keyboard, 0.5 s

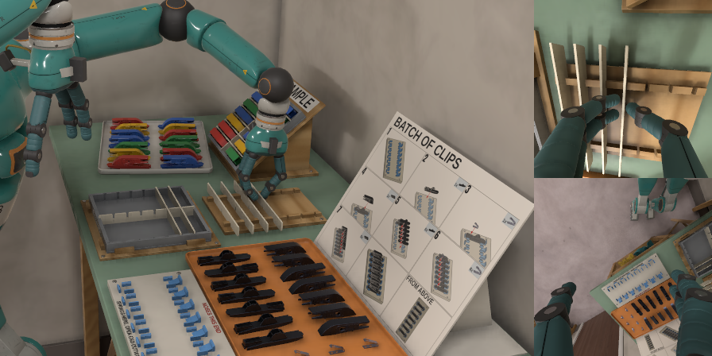R -274 432 1076, 0 100 0, 22 0 98, 126, tips 0 -75 146, 12 74 147, -12 74 147. L 21 713 1574, -10 99 -4, 94 10 33, 8, tips 0 13 145, 12 -12 146, -12 -13 146. Base. Camera 1545, 2 40 92, 100 -5 0

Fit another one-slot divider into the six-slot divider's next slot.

L> f1 x8 thumb 0 -4 0 index 0 4 0 middle 0 4 0
